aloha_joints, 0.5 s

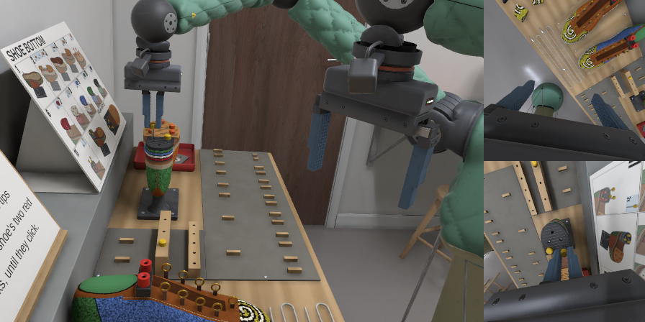R joints -13 123 8 98 -59 79 -38, 675 -635 217, 0 0 -100, 75 -66 0, 13. L joints 115 14 -91 82 -67 98 -110, 769 -115 318, 0 0 -100, 0 -100 0, 110. Torso joints 530. Camera 1215 81 524, -70 -59 -40, -67 73 10
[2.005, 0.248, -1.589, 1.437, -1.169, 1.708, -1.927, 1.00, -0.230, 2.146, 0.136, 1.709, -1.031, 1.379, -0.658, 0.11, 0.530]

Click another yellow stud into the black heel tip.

[2.004, 0.247, -1.589, 1.436, -1.169, 1.708, -1.928, 1.00, -0.254, 2.129, 0.123, 1.730, -1.056, 1.336, -0.645, 0.00, 0.530]
